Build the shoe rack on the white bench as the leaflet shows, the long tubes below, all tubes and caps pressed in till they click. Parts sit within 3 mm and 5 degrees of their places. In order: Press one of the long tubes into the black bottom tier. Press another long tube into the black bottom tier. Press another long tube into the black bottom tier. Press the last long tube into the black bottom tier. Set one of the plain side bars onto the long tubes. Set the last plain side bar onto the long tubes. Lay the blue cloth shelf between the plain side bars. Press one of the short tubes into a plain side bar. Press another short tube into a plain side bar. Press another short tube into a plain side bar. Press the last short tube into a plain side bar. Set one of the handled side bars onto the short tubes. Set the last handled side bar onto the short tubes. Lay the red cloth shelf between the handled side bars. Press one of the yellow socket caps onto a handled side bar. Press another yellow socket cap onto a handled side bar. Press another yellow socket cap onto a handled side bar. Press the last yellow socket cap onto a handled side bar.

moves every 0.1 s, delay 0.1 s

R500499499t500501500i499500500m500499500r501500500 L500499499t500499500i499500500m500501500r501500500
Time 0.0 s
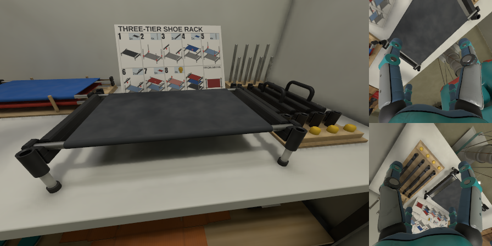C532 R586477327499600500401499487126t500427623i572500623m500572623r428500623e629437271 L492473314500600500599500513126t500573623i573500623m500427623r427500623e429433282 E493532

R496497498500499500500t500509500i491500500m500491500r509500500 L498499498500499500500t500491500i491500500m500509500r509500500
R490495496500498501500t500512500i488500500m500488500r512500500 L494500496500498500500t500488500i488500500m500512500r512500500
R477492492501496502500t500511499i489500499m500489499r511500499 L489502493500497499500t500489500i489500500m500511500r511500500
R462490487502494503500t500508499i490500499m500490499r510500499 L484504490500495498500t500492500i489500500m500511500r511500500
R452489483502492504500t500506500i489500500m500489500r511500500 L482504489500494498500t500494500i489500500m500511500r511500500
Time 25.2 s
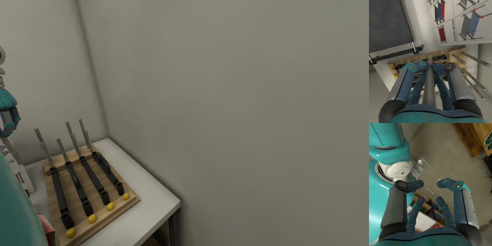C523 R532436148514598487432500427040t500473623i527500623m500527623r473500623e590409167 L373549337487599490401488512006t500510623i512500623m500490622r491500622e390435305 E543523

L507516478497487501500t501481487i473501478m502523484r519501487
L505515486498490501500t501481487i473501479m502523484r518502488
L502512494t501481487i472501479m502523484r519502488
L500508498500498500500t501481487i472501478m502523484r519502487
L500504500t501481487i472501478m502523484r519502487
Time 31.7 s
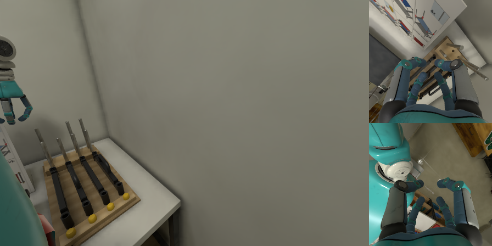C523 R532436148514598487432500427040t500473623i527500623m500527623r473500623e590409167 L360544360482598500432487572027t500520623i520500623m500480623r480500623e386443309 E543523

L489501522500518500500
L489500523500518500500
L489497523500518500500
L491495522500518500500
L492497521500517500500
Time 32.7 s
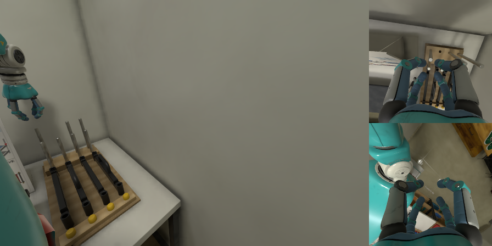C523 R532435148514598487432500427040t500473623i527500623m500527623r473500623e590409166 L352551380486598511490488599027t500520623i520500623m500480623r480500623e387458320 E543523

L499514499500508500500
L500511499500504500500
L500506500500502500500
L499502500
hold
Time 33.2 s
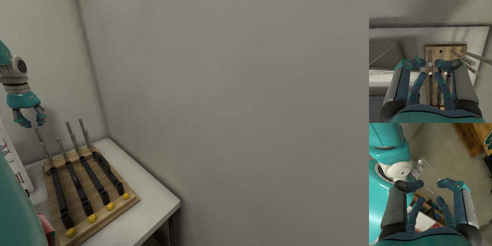C523 R532435148514598487432500427040t500473623i527500623m500527623r473500623e590409166 L352556380487598512498488599027t500520623i520500623m500480623r480500623e388462322 E543523

hold
hold
L500504500
L500512500
L499524499500499500500
L499533499
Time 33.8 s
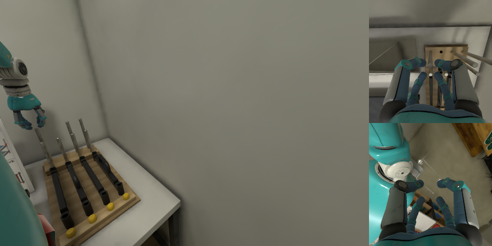C523 R532436148514598487432500427040t500473623i527500623m500527623r473500623e590409167 L352559380487598512498488599027t500520623i520500623m500480623r480500623e388464323 E543523

L500537499
L500536500500500500500
L500531500
L500524499e505525507
L499516499
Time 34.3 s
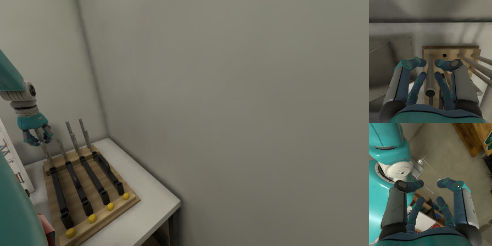C523 R532435148514598487432500427040t500473623i527500623m500527623r473500623e590409167 L352578380487599512497488599027t500520623i520500623m500480623r480500623e391479328 E543523

L500509501
hold
hold
hold
Lt500496500i496500500m500503500r504500500
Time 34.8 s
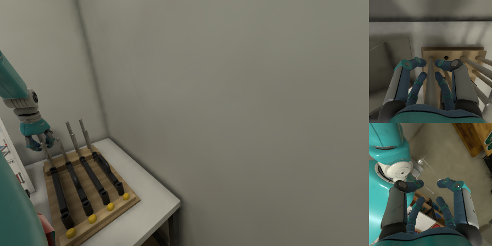C523 R532436148514598487432500427040t500473623i527500623m500527623r473500623e590409167 L351582380487598512497487599027t500520623i520500623m500480623r480500623e392484329 E543523

Lt500495500m500504500
Li495500500m500504500r505500500
L501503499t500495500i495500500m500504500r505500500
Lt500495500i495500500m500504500r505500500
Lt500495500i495500500m500505500r505500500
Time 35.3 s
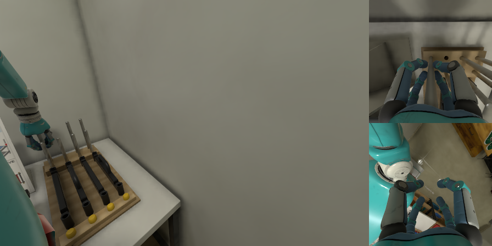C523 R532436148514598487432500427040t500473623i527500623m500527623r473500623e590409167 L351582380487598512497487599017t500515623i516500623m500484623r485500623e392484329 E543523

Lt500501500i495500500m500505500r505500500
Lt500501499i496500500m500505500
Lt500492496i491500495m500508496r509500495
Lt500479488i475500481m500523483r525500481
Lt500471479i464500466m500534468r536500466
Lt500471477i463500463m500534466r537500464
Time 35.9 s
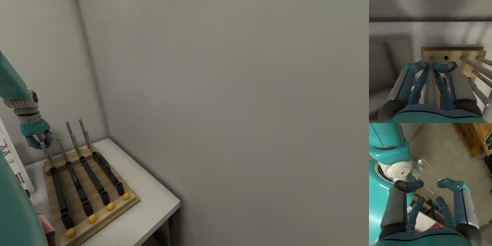C523 R532436148514598487432500427040t500473623i527500623m500527623r473500623e590409167 L351582380487598512497487599006t500511623i510500623m500491622r491500622e392484329 E543523

Lt500471477i463500464m500533468r536500465
hold
Li463500463
Lt500471476
hold
L500501499
L500495499
L500487499t500470476i462500462m500533468r536500465
L500474500500501500500
L501464500500502500500
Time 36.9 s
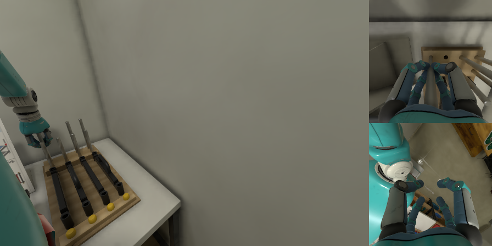C523 R532436148514598487432500427040t500473623i527500623m500527623r473500623e591409166 L352580380487598512497487599005t500511622i510500623m500492621r491500622e392481328 E543523

L503455501500505500500
L506450503499508499500
L511449504499509499500
L516451506500509500500
L523454508500509500500
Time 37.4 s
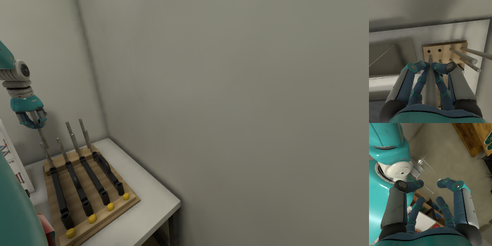C523 R532436148514598487432500427040t500473623i527500623m500527623r473500623e590409167 L355554381489599513510488599005t500511622i510500623m500492621r491500622e387458320 E543523

L529457510499509499500
L535464512499509499500t500470475m501533469r535500466
L540471514499509500500
L544478515499509500500
L547483516499508499500
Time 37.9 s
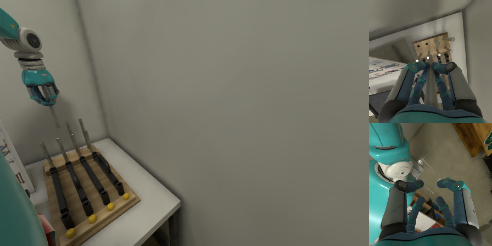C523 R532436148514598487432500427040t500473623i527500623m500527623r473500623e590409167 L371536387492599514525489596005t500511622i510500623m500492621r491500622e386451315 E543523

L548490516499509499500
L547495515499509499500
L541499513499507499500
L531501510499505499500
L517501505500503500500
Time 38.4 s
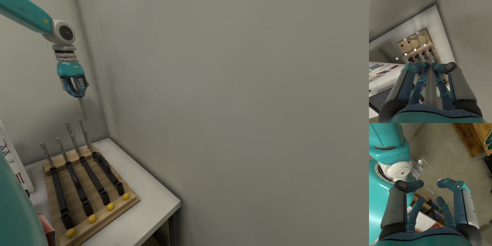C523 R532436148514598487432500427040t500473623i527500623m500527623r473500623e590409166 L396531395495599513539490591005t500511622i510500623m500492621r491500622e389454320 E543523

L505500502m501533470
hold
hold
Lm501532470r535500467
Lm501532470
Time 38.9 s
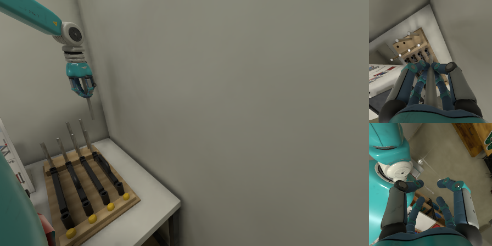C523 R532436148514598487432500427040t500473623i527500623m500527623r473500623e590409166 L401532396495599513542490590005t500511622i510500623m500492621r491500622e390455322 E543523

Lm501532470 B498500500
Lt501470474m501532470 B492500500
Lm501532470 B484500500
Lm501532470 B476500499
Li462500461m501533470 B468500499
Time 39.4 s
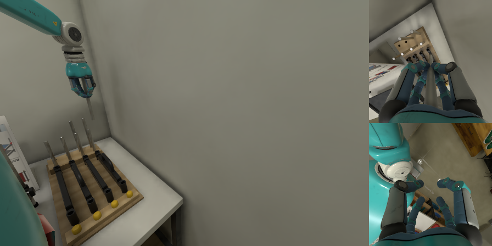C523 R532436148514598486432500427040t500473623i527500623m500527623r473500623e590409166 L400532396495599513542491590005t500511622i510500623m500492621r491500622e390455322 E543523

Lt501469473m501533469r535500466 B461500498
Lt501469473m502533469 B454500498
Lt501469473m502533469 B447500497
Lt501469473m502533469 B442500497
Lt501469473m502533469 B437500497
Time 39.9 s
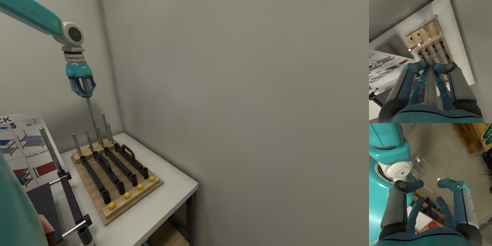C523 R532436148514598487432500427040t500473623i527500623m500527623r473500623e590409166 L400532396495599513542491590005t500511622i510500622m500492621r491500622e390455322 E543523

Lt501469473m502533469 B434500497
Lt501469473m502533470 B432500497
Lt501469473m502533470r535500467 B430501496
Lt501469473m502533470 B430501497
Lt501469473m502533470 B430500499
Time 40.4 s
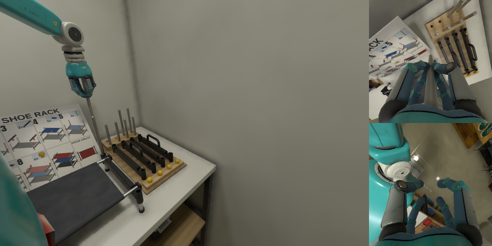C523 R532436148514598487432500427040t500473623i527500623m500527623r473500623e593409169 L400532396495599513542491590005t500511622i510500622m500492621r491500622e393455325 E543523

Lt501469473m502533470 B433500499
Lt501469473m502533470 B435500499
Lt501469473m502532470 B439500498
Lt501469473m502532470 B445500498
Lt501469473m502532471 B451500497
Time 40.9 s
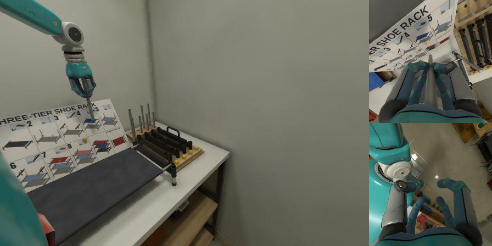C523 R532436148514598487432500427040t500473623i527500623m500527623r473500623e593409169 L401531396495599513542490590005t500511622i510500622m500492621r491500622e393455325 E543523

Lt501469472m502532470 B457500498
Lt501469472m502532470r535499467 B464500498
Lt501469472m502532470r535499467 B472500498
Lt501469472i461499460m502533470r535499467 B480500499
Lt501469472i461499459m502533469 B488500500
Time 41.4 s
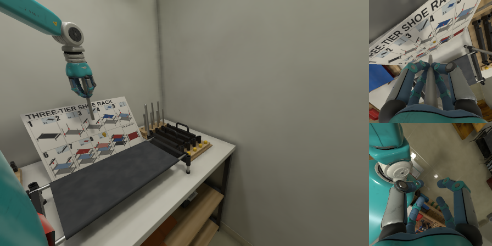C523 R532436148514598487432500427040t500473623i527500623m500527623r473500623e591409167 L401531396495599513542490590005t500511622i510500622m500492621r491500622e391455323 E543523

Lt501468471m502533469r536499466
Lt501468471i461499459m502533469r535499466
Lt501468472i461499459m502533470r535499467
Lt501469472i461499459m502533470r535499467
Lt501469472i461499459m502533470r535499467
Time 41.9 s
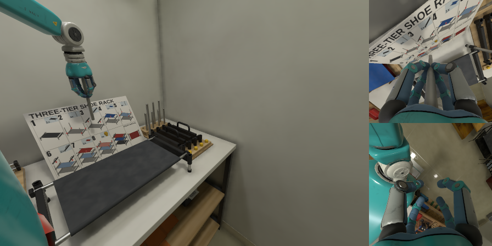C523 R532436148514598487432500427040t500473623i527500623m500527623r473500623e590409166 L400532396495599513542490590005t500511622i510500622m500492621r491500622e390455322 E543523

Lt501469472i461499459m502533470r535499467
Lt501468471i461499459m502533470r535499467
Lt501468471i461499459m502533470r535499467
Lt501468471i461499459m502533470r535499467
Lt501468472i461499459m503533470r535499468
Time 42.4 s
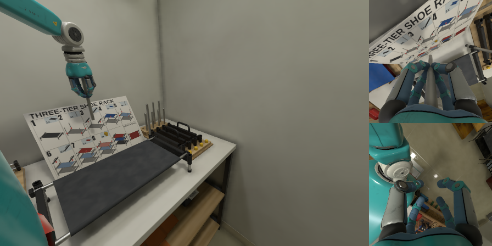C523 R532436148514598487432500427040t500473623i527500623m500527623r473500623e590409166 L400532396495599513542490590005t500511622i510500622m500492621r491500622e390455322 E543523

L503500498t501468472i461499459m503533470r535499468
L513502496t501468471i461499459m503533470r535499468
L526504493500499500500t501469471i461499459m503533470r535499468
L538507489501499500500t501469471i461499459m503532470r535499468
L546509487501499500500t501469471i461499459m503532470r535499468
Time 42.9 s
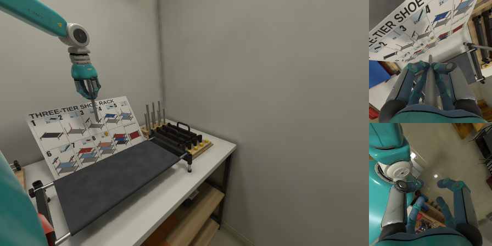C523 R532436148514598487432500427040t500473623i527500623m500527623r473500623e590409166 L411534393495599513541490591005t500511622i510500622m500492621r491500622e391456322 E543523

L548509486501498500500t501468471i461499458m503533470r535499467
L549509486t501468470i461499457m503533469r536499466
L548510487500499500500t501468470i461499457m503533469r536499466
L549509487500499500500t501468470i461499457m503533469r535499467
L549509487501498500500t501468470i461499457m503533469r535499467
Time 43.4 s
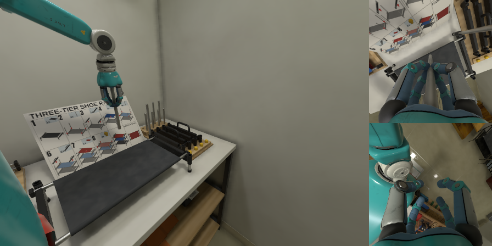C523 R532436148514598487432500427040t500473623i527500623m500527623r473500623e590409166 L435539387494599514539490591005t500511622i510500622m500492621r491500622e394459327 E543523

L549508487t501468470i461499457m503533469r535499467
L549507488500499499500t501468470i460499457m503533469r535499467
L550507488500498499500t501468470i460499457m503533469r535499467
L550506489t501468470i460499457m503533469r535499467e528515519
L550505490501499500500t501468470i460499456m503533469r535499467
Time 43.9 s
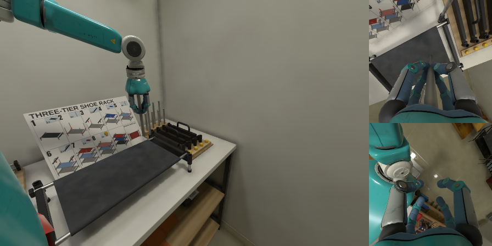C523 R532436148514598487432500427040t500473623i527500623m500527623r473500623e590409166 L465544380494599515536489593005t500511622i510500622m500492621r491500622e407470339 E543523

L550505491501499500500t501468470i460499456m503533469r535499467
L549506491500498500500t501468470i460499456m503533469r535499467
L549506492t501468470i460499456m503533469r535499467
L549508492501499500500t501468470i460499457m503533470r535499468
L549510491501498500500t501468470i460499457m503533470r535499468
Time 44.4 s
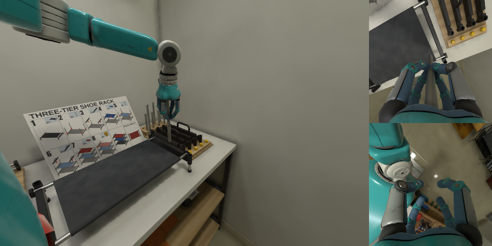C523 R532436148514598487432500427040t500473623i527500623m500527623r473500623e590409166 L492548375493598516534488593005t500511622i510500622m500492621r491500622e428480347 E543523

L544512492t501468470i460499457m503533470r535499468
L532514494t501468470i460499457m503533470r535499468
L518513497t501468470i460499457m503533470r535499468
L507511498t501468470i460499456m503533470r535499468
L501509499t501468470i460499456m503533470r535499468
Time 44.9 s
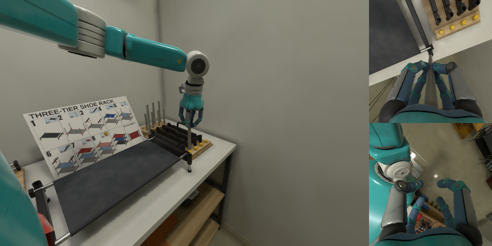C523 R532436148514598487432500427040t500473623i527500623m500527623r473500623e590409166 L507555373492598516533487594005t500511622i510500622m500492621r491500622e442486348 E543523

Lt501468470i460499456m503533470r535499468
L499501500t501468470i460499456m503533470r535499468
L499500500501499500500t501468470i460499456m503533470r535499468
Lt501468470i460499456m503533470r535499468
L500498499500500500500t501468470i460499456m503533470r535499468
